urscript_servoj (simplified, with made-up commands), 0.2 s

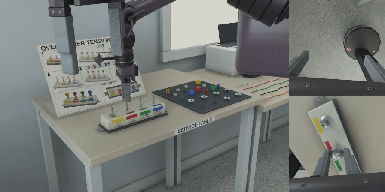R joints 95 21 -113 81 -70 8 109, 529 -103 951, 0 0 -100, 67 -74 0, 26. L joints 28 138 -11 131 -77 46 120, 286 395 1220, 0 0 -100, 0 -100 0, 110. Torso joints 810. Base. Camera 37 742 1308, 42 -84 -34, -90 -43 -3
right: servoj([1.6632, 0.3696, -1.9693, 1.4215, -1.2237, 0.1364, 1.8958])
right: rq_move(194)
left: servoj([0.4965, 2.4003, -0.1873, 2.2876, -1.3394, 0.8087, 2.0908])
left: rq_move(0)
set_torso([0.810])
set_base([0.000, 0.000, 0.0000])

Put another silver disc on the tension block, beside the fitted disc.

right: servoj([1.6550, 0.3631, -1.9711, 1.4113, -1.2160, 0.1312, 1.8930])
right: rq_move(254)
set_base([0.000, 0.000, -0.0003])
